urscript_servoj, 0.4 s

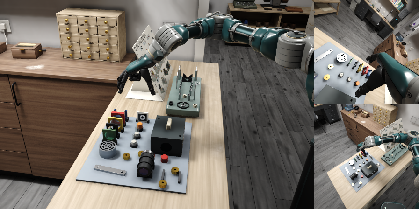R joints 83 94 -79 111 58 -76 65, 455 -497 219, 1 1 -100, 71 -70 0, 96, tips 15 -12 123, 24 105 124, 6 106 125, -10 40 66, -22 39 60. Torso joints 772. Base. Camera 969 303 695, -53 -69 -49, -80 60 2
servoj([1.4438, 1.6421, -1.3791, 1.9429, 1.0205, -1.3217, 1.1424])
rq_move(0)
set_thumb([0.015, -0.012, 0.123])
set_index([0.024, 0.105, 0.124])
set_middle([0.006, 0.106, 0.125])
set_ring([-0.010, 0.040, 0.066])
set_little([-0.022, 0.039, 0.060])
set_torso([0.772])
set_base([0.000, 0.000, 0.0000])

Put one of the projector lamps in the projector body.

servoj([1.3602, 1.6460, -1.4467, 1.9364, 0.9495, -1.1974, 1.2171])
set_thumb([0.015, -0.009, 0.124])
set_index([0.024, 0.099, 0.125])
set_middle([0.006, 0.103, 0.125])
set_little([-0.021, 0.039, 0.060])
